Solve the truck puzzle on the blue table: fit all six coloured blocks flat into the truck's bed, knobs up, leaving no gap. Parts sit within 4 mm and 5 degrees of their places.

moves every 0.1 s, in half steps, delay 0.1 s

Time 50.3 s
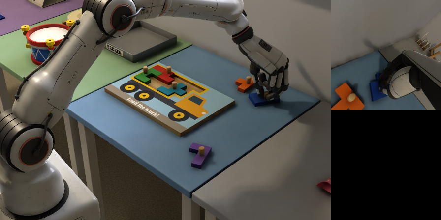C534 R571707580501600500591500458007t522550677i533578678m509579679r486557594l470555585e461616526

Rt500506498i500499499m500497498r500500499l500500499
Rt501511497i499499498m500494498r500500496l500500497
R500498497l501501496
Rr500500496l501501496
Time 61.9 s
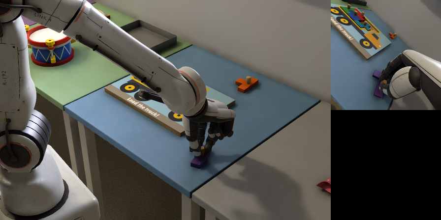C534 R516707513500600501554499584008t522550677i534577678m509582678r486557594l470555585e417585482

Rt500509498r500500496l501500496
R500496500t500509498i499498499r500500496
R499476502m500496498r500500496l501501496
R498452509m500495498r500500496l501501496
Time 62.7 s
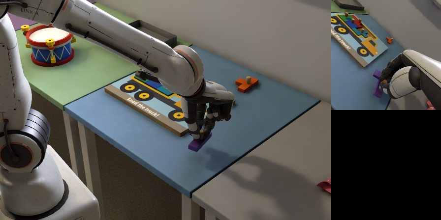C534 R515694519501600500556499583005t522553676i534577677m509581679r486557586l470557578e409585482

R483496602500510500500r500501496l500501497
R482500603501510498500l500501497
R480500605504510498500
R481498600504512498500m500493497r499502498l500501499
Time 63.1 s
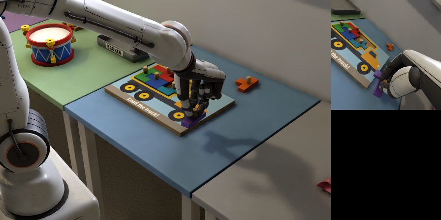C534 R511692540500600499562500579004t522553676i533577677m508580678r486558581l469558574e407585481

R484498597503512500500
R482500596503510500500
R483500592501508498500
R483500589501508498500
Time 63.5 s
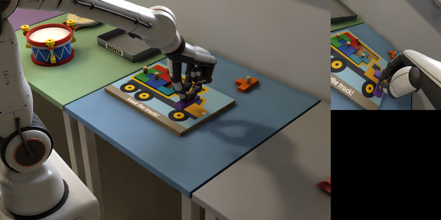C534 R508692561500600500568500573004t522553676i533577677m508580678r485560580l469559572e411585483

R484500590503510500500
R483500592503510500500
R482500593503510500500
R482500596503510500500
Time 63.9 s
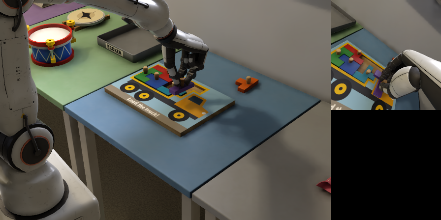C534 R504692581500600500573500568004t522553676i533577677m508580678r485560580l469559572e417586489

R484498590503510500500
R486498576503508500500
R490502554501506498500
R493510531
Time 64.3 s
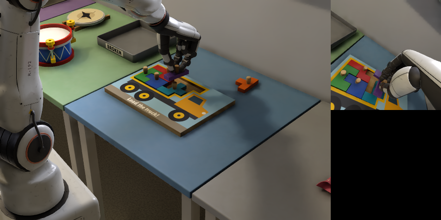C534 R501692601500600500578500563004t522553676i533577677m508580678r485560580l469559572e423588500

R497522513
R499532502503500500500
R500532497
R501522496
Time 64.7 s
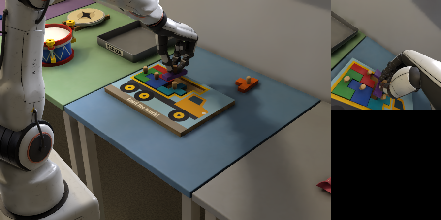C534 R500697606500600500579500562004t522553676i533577677m508580678r485560580l469559572e425589504

R501510496t499509497m500492496r500501499
hold
hold
hold
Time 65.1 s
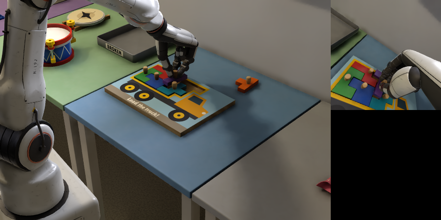C534 R501700605500600500579499562004t522553676i533577677m509580678r486561579l469559572e426589505

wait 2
R498498496
hold
Ri500498500
hold
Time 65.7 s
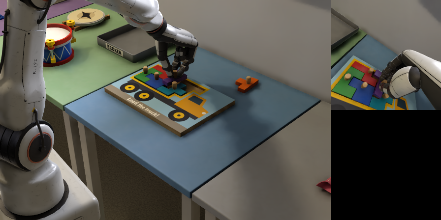C534 R500700605500600501579499562004t522553676i533577677m509580678r486561579l469559572e425589505

hold
R500498497501498498500t498507498i500499500
R497500498501492496500t498506499i499500500m500494497
R497504498499492494500r500501500
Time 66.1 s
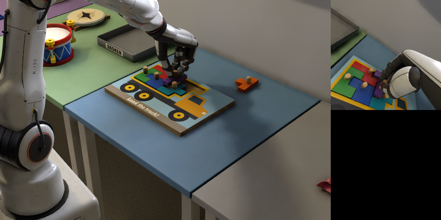C534 R500700605501600501578498563004t522553676i534577678m509580678r486561579l469559572e425589505

R498506499500496497500
R498508499
R500506497
R500504497500498500500
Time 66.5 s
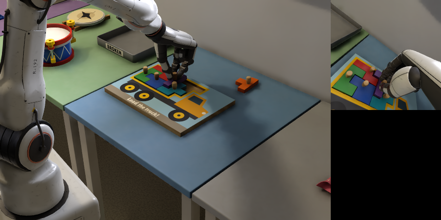C534 R500702605503600500576497565005t522552677i533577678m509580678r486561580l469559572e425589505

R500504497
R500506497
R498506499
R498506499500502500500
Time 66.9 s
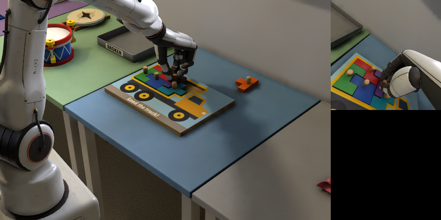C534 R500704605503600500575498566005t522552677i533577678m509580678r486561580l469559572e426590505

R498504499
R500502497
hold
Rt500508497i500499499
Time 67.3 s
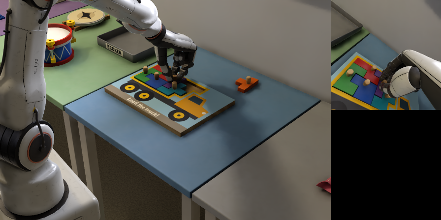C534 R500705605503600500576498565005t521553677i533577678m509581678r486561580l469559572e426590506

R498500499i500498499m499492496
Rt500509497
Rt500505499i500499500m500496498
Rt500501500i500501500m501500500
